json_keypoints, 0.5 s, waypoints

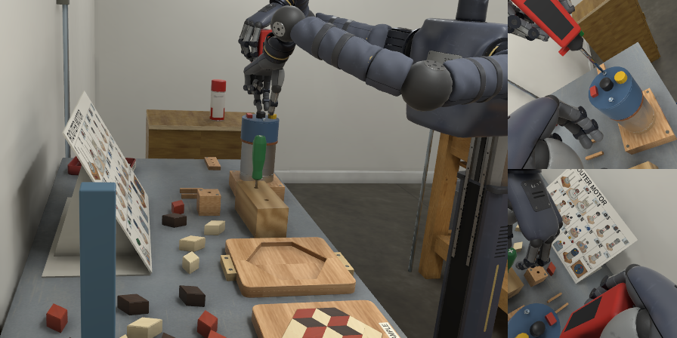R 511 -210 355, 0 0 -100, 97 25 0, 35, tips 19 21 124, 21 71 126, 4 71 125, -13 70 121, -28 67 109. L 560 -57 258, 0 0 -100, -1 100 0, 29, tips 15 -25 125, 24 -69 126, 6 -69 126, -10 -40 66, -21 -39 60. Base. Camera 1147 1190 509, -40 -87 -28, -92 39 7
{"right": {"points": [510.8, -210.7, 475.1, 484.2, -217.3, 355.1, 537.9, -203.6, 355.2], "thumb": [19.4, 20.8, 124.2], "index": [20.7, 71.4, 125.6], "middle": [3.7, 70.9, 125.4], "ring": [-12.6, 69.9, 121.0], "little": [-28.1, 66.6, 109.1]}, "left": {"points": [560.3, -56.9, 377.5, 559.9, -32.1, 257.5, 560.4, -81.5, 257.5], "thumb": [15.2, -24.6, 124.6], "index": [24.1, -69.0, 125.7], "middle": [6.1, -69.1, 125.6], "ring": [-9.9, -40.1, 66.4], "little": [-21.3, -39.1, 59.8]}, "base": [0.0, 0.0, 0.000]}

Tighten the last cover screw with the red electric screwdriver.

{"right": {"points": [507.3, -209.7, 481.9, 489.7, -217.4, 361.9, 525.4, -202.0, 362.0], "thumb": [26.1, 61.3, 108.2], "index": [19.7, 47.4, 117.6], "middle": [4.0, 56.1, 120.1], "ring": [-11.8, 65.2, 119.6], "little": [-28.0, 66.5, 109.1]}, "left": {"points": [559.6, -56.1, 377.8, 559.2, -31.4, 257.8, 559.7, -80.7, 257.8], "thumb": [15.1, -24.9, 124.3], "index": [24.1, -69.1, 125.7], "ring": [-10.0, -40.1, 66.4], "little": [-20.6, -38.7, 59.8]}}
